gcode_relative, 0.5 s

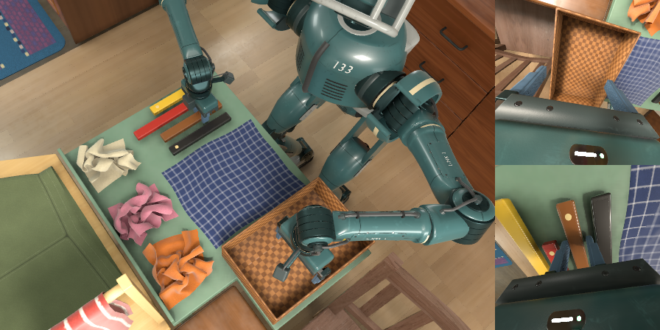R 371 -178 22, 0 -1 -100, 1 100 -1, 32. L 460 328 205, 0 0 -100, 0 -100 0, 110. Base. Camera 734 437 1212, -28 -31 -91, -79 61 4

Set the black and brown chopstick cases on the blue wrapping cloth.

T1 G91 G1 X16.9 Y11.0 Z18.3 A0.1 B-0.2 C0.0 S32.3
